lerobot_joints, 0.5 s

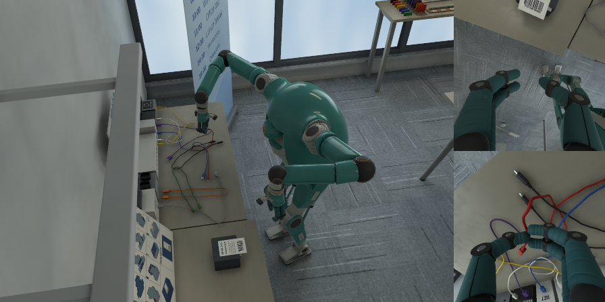R joints 50 93 -41 123 85 -79 -2, 379 -370 835, -1 -3 -100, 67 74 -3, 0, tips 0 -8 130, 12 6 132, -12 4 131. L joints 84 115 -60 122 -68 82 -60, 361 405 985, 1 -5 -100, 1 -100 5, 30, tips 0 24 145, 12 -23 146, -12 -23 146. Torso joints 430. Base. Camera 884 1300 2312, -26 -68 -69, -92 39 -5
{"right_j1.pos": 50.0, "right_j2.pos": 93.4, "right_j3.pos": -41.2, "right_j4.pos": 123.1, "right_j5.pos": 85.1, "right_j6.pos": -78.5, "right_j7.pos": -2.0, "right_grip.pos": 0, "right_thumb_x.pos": 0.0, "right_thumb_y.pos": -7.8, "right_thumb_z.pos": 130.5, "right_index_x.pos": 11.5, "right_index_y.pos": 5.5, "right_index_z.pos": 131.9, "right_middle_x.pos": -11.5, "right_middle_y.pos": 4.4, "right_middle_z.pos": 131.2, "left_j1.pos": 83.8, "left_j2.pos": 115.1, "left_j3.pos": -60.4, "left_j4.pos": 121.7, "left_j5.pos": -68.4, "left_j6.pos": 82.1, "left_j7.pos": -59.8, "left_grip.pos": 24, "left_thumb_x.pos": 0.0, "left_thumb_y.pos": 24.3, "left_thumb_z.pos": 145.4, "left_index_x.pos": 11.5, "left_index_y.pos": -22.9, "left_index_z.pos": 146.5, "left_middle_x.pos": -11.5, "left_middle_y.pos": -22.9, "left_middle_z.pos": 146.4, "t1.pos": 430.4, "forward.pos": 0.0, "left.pos": 0.0, "turn_left.pos": 0.0}

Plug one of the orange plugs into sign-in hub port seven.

{"right_j1.pos": 50.3, "right_j2.pos": 94.5, "right_j3.pos": -39.3, "right_j4.pos": 125.2, "right_j5.pos": 87.1, "right_j6.pos": -80.0, "right_j7.pos": 13.0, "right_grip.pos": 0, "right_thumb_x.pos": 0.0, "right_thumb_y.pos": -4.2, "right_thumb_z.pos": 128.2, "right_index_x.pos": 11.5, "right_index_y.pos": 1.8, "right_index_z.pos": 129.6, "right_middle_x.pos": -11.5, "right_middle_y.pos": 1.1, "right_middle_z.pos": 129.1, "left_j1.pos": 84.0, "left_j2.pos": 115.3, "left_j3.pos": -60.2, "left_j4.pos": 121.7, "left_j5.pos": -68.3, "left_j6.pos": 82.2, "left_j7.pos": -59.9, "left_grip.pos": 24, "left_thumb_x.pos": 0.0, "left_thumb_y.pos": 24.1, "left_thumb_z.pos": 145.3, "left_index_x.pos": 11.5, "left_index_y.pos": -22.9, "left_index_z.pos": 146.4, "left_middle_x.pos": -11.5, "left_middle_y.pos": -23.6, "left_middle_z.pos": 146.2, "t1.pos": 429.4, "forward.pos": 0.1, "left.pos": -0.2, "turn_left.pos": 0.0}
